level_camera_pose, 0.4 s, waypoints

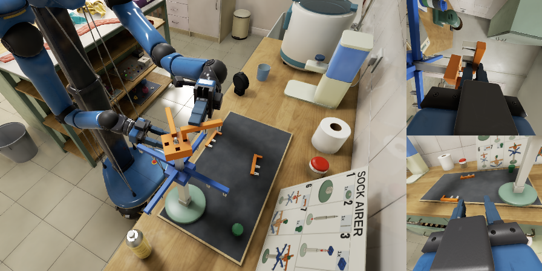R -158 679 554, 94 26 -23, -24 0 -97, 45. L -21 399 374, -25 0 -97, 0 -100 0, 13. Base. Camera 1832, 0 76 65, 100 0 0
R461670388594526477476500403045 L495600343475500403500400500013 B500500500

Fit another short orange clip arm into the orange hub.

R460670388 L495600343475500403500400500000
